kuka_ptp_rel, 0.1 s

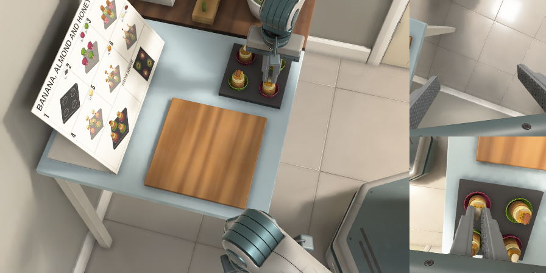R joints 114 77 -119 124 -89 82 -13, 449 -434 82, -1 0 -100, 85 -52 -1, 12. L joints 106 18 -92 73 104 -98 56, 688 78 260, 0 0 -100, 0 100 0, 128. Torso joints 598. Base. Camera 802 283 1307, -10 -44 -89, -96 27 -2

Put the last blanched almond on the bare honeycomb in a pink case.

R: PTP_REL {A1 -0.09, A2 0.35, A3 0.09, A4 0.15, A5 -0.19, A6 -0.35, A7 0.36}
R: GRIP(9.7)
